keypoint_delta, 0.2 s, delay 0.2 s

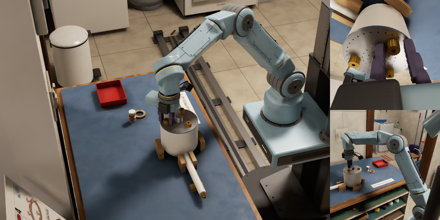R -19 1137 1366, 0 100 0, -87 0 49, 26. Camera 2172, -2 62 78, 100 3 0

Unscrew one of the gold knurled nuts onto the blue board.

R492500494468499476531499522
